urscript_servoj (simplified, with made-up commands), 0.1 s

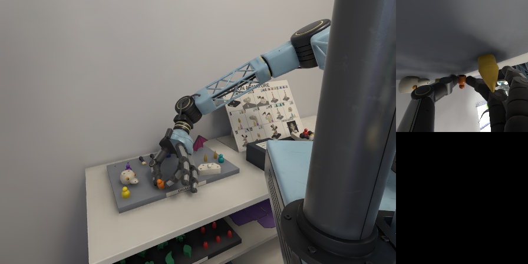R joints -2 80 63 100 157 -59 -4, 327 513 45, -77 16 -61, -29 -95 12, 15, tips 0 -20 176, 30 96 175, 0 18 178, -30 97 175. Torso joints 515. Camera -233 291 409, 93 17 -34, 17 -98 -4
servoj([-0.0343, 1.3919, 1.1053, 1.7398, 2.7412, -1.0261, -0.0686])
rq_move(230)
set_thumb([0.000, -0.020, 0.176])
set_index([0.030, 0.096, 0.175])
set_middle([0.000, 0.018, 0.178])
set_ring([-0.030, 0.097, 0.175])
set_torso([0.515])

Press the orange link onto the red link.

servoj([-0.0347, 1.3926, 1.1048, 1.7389, 2.7410, -1.0266, -0.0690])
rq_move(255)
set_thumb([0.000, -0.015, 0.174])
set_index([0.030, 0.096, 0.176])
set_middle([0.000, 0.009, 0.175])
set_ring([-0.030, 0.096, 0.175])
